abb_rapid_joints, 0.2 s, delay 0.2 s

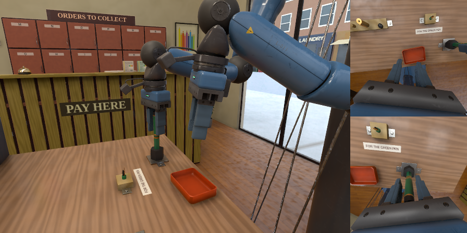R joints -21 19 87 0 -105 168, 516 -49 107, 0 0 -100, 55 -84 0, 37. L joints -11 -1 124 0 -114 -168, 424 150 170, 15 -3 -99, 3 -100 3, 36. Torso joints 831. Base. Camera 501 550 309, -7 -96 -26, -100 8 -1
T_ROB_R: MoveAbsJ [-21.0,18.6,86.8,-0.1,-105.3,167.6], vmax, fine, tool0;
T_ROB_R: g_MoveTo 37.0;
T_ROB_L: MoveAbsJ [-10.9,-1.3,123.9,-0.2,-113.9,-167.6], vmax, fine, tool0;
T_ROB_L: g_MoveTo 36.2;
Set_torso [830.6];
Set_base [0.0,0.0,0.0];

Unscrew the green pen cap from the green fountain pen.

T_ROB_R: MoveAbsJ [-20.9,18.6,86.6,-0.1,-105.3,167.6], vmax, fine, tool0;
T_ROB_R: g_MoveTo 0.0;
Set_base [-0.1,-0.2,0.0];
